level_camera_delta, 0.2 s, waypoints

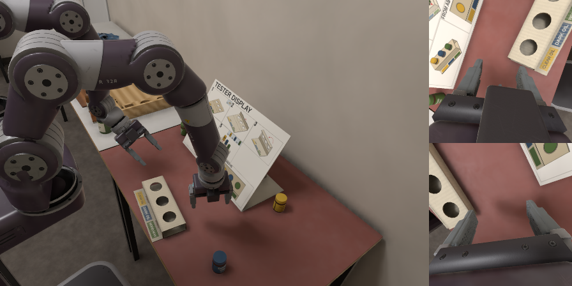R 21 677 571, 1 97 23, 99 -5 16, 90. L -188 672 760, 65 74 -17, -65 42 -63, 64. Base. Camera 1586, 3 63 78, 100 -5 0

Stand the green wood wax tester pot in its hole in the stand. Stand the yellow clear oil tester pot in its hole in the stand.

R554500490509513500500 L513500551495487507500 B500500500
